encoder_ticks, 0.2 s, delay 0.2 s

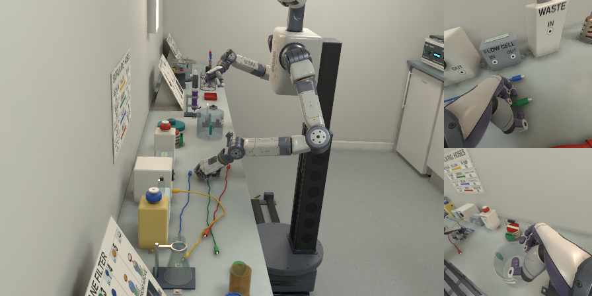R joints -22 45 24 127 90 -67 17, 380 -261 248, -12 70 -71, 98 17 0, 21, tips 17 22 106, 17 72 108, 6 43 74, -10 40 66, -22 39 60. L joints -19 37 -3 104 49 -40 15, 421 292 -1, 2 -41 -91, -100 -6 0, 19, tips 17 -22 108, 17 -69 108, 6 -43 68, -10 -42 59, -22 -41 53. Torso joints 781. Base. Camera 508 2150 870, -7 -93 -37, -100 6 6
1802,2565,2324,3490,3068,1287,2237,21,17,22,106,17,72,108,6,43,74,-10,40,66,-22,39,60,1835,2469,2012,3234,2605,1596,2217,19,17,-22,108,17,-69,108,6,-43,68,-10,-42,59,-22,-41,53,781,0,0,2048

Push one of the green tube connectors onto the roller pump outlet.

1802,2565,2324,3490,3068,1287,2237,21,17,22,106,16,72,108,6,43,75,-10,40,66,-21,39,60,1835,2469,2012,3234,2605,1596,2217,14,17,-27,106,17,-67,108,6,-44,73,-10,-39,64,-21,-40,58,781,0,0,2048
